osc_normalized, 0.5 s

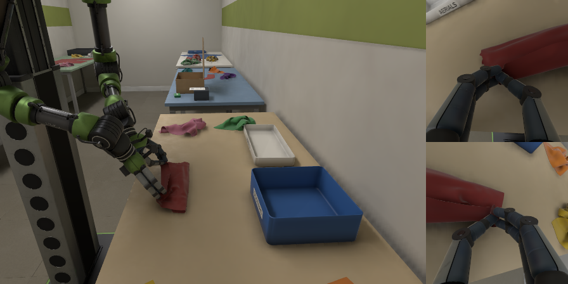R 329 -247 52, 62 -34 -71, 10 -86 50, 0, tips 0 -7 145, 12 3 146, -12 3 146. L 312 -39 52, 71 16 -68, -16 -91 -38, 0, tips 0 6 145, 12 -1 146, -12 -2 146. Base. Camera 455 -946 524, 5 91 -40, 100 -5 0

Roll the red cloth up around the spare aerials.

[-0.008, 0.001, -0.012, 0.000, -0.002, 0.007, 1.00, 0.000, 0.000, 0.000, 0.000, 0.000, 0.000, 0.000, 0.000, 0.000, -0.007, -0.004, -0.005, 0.009, -0.007, 0.003, 1.00, 0.000, 0.000, 0.000, 0.000, 0.000, 0.000, 0.000, 0.000, 0.000, 0.000, 0.000, 0.000]
